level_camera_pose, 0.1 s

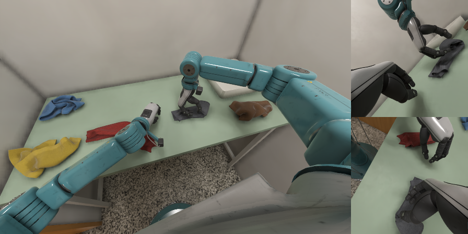R 91 446 382, 62 78 -7, -78 62 9, 30, tips 15 24 124, 21 69 125, 4 69 125. L -85 456 364, 9 87 49, -16 50 -85, 8, tips 15 -35 124, 21 -58 125, 4 -58 125. Base. Head -22 52. Camera 1304, 0 79 61, 100 0 0
R523611345562578493422562509030t500500500i500500500m500500500 L479614341509587549484550415008t500500500i500500500m500500500 B500500500 E500500

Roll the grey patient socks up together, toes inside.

R523609345551586493415552510031m500499500 L479614341509587549484550415007m500500499 E501500
